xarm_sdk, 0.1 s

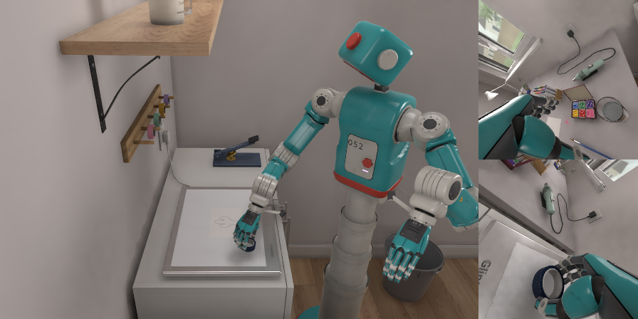R 404 -130 858, 3 -5 -100, 98 19 2, 37, tips 10 8 82, 14 55 82, 2 55 83, -8 50 80, -18 51 72. L 413 251 1052, 0 0 -100, -100 0 0, 63, tips 10 8 81, 14 -69 82, 3 -70 83, -8 -70 80, -19 -69 68. Camera 982 387 1545, -63 -61 -48, -70 72 1
right.set_servo_cartesian([404.1, -129.8, 858.0, 178.8, 3.2, 100.6])
right.set_gripper_position(502)
right.move_thumb(10.1, 8.0, 82.2)
right.move_index(13.9, 55.4, 82.3)
right.move_middle(2.5, 55.3, 82.5)
right.move_ring(-8.2, 49.7, 80.4)
right.move_little(-18.5, 51.4, 72.0)
left.set_servo_cartesian([412.8, 251.2, 1052.3, 179.9, 0.0, -90.0])
left.set_gripper_position(850)
left.move_thumb(9.9, 7.6, 81.3)
left.move_index(13.9, -69.4, 82.1)
left.move_middle(2.6, -69.7, 82.7)
left.move_ring(-8.3, -70.2, 80.2)
left.move_little(-18.6, -68.6, 67.6)

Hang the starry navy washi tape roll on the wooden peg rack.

right.set_servo_cartesian([406.1, -141.9, 890.6, 175.9, 11.5, 102.3])
right.set_gripper_position(301)
right.move_thumb(10.2, 16.1, 82.0)
right.move_index(13.7, 49.1, 81.8)
right.move_middle(2.6, 53.1, 81.9)
right.move_ring(-8.2, 50.3, 80.4)
left.set_servo_cartesian([412.5, 251.1, 1052.4, 179.9, 0.0, -90.0])
